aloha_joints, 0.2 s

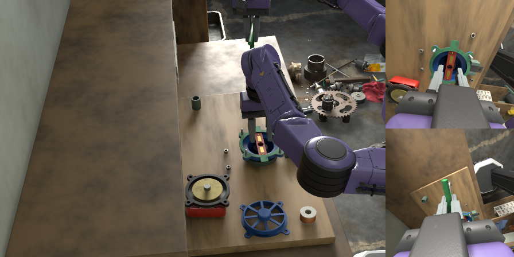R joints 107 67 103 102 -8 -158 -153, 452 -339 215, 0 0 -100, -99 17 0, 11. L joints 99 7 92 86 -43 -115 31, 450 -68 86, 0 0 -100, -100 -6 0, 32. Torso joints 606. Base. Camera 538 1027 982, 6 -78 -62, -100 -1 -7
[1.724, 0.130, 1.611, 1.503, -0.759, -2.007, 0.533, 0.34, 1.869, 1.168, 1.796, 1.772, -0.140, -2.751, -2.675, 0.12, 0.606, 0.000, 0.000, 0.000]

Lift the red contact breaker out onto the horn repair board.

[1.695, 0.136, 1.591, 1.518, -0.806, -1.969, 0.527, 0.34, 1.871, 1.168, 1.794, 1.771, -0.138, -2.752, -2.673, 0.00, 0.606, 0.000, 0.000, 0.000]
